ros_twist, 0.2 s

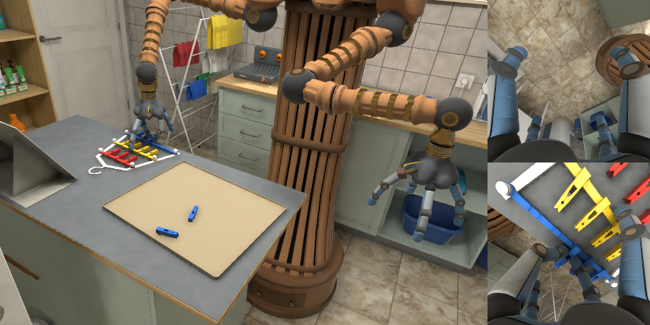R 298 -631 33, 0 0 -100, -25 -97 0, 8, tips 0 -14 178, 116 0 177, 0 13 179, -116 0 177. L 580 377 150, 0 0 -100, 0 -100 0, 195, tips 0 110 179, 110 0 179, 0 -110 179, -110 0 179. Base. Camera 1440 141 704, -83 -25 -50, -32 94 6

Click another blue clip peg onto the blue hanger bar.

right_twist: {linear: {x: 0.000, y: 0.001, z: -0.027}, angular: {x: 0.00, y: 0.00, z: 0.00}}
right_gripper: {position: 0.000}
right_thumb: {thumb_x: 0.000, thumb_y: 0.000, thumb_z: 0.000}
right_index: {index_x: 0.000, index_y: 0.000, index_z: 0.000}
right_middle: {middle_x: 0.000, middle_y: 0.000, middle_z: 0.000}
right_ring: {ring_x: 0.000, ring_y: 0.000, ring_z: 0.000}
left_twist: {linear: {x: 0.000, y: 0.000, z: 0.000}, angular: {x: 0.00, y: 0.00, z: 0.00}}
left_gripper: {position: 0.195}
left_thumb: {thumb_x: 0.000, thumb_y: 0.000, thumb_z: 0.000}
left_index: {index_x: 0.000, index_y: 0.000, index_z: 0.000}
left_middle: {middle_x: 0.000, middle_y: 0.000, middle_z: 0.000}
left_ring: {ring_x: 0.000, ring_y: 0.000, ring_z: 0.000}
cmd_vel: {linear: {x: 0.000, y: 0.000}, angular: {z: 0.00}}
